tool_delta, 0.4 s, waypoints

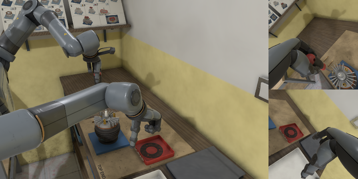R 29 455 598, -1 100 1, 68 0 73, 71, tips 17 -13 122, 29 105 124, 6 43 74, -13 40 66. L -174 387 938, 0 100 0, 15 0 -99, 28, tips 16 -24 124, 26 -70 126, 6 -67 125, -13 -40 66. Base. Camera 738, -1 43 90, 100 2 0

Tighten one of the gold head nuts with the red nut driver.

R502500500t500500500i500500500m500500500r500500500 L500497500500499574483t502485496i499508498m500506498r500500497 B500500500
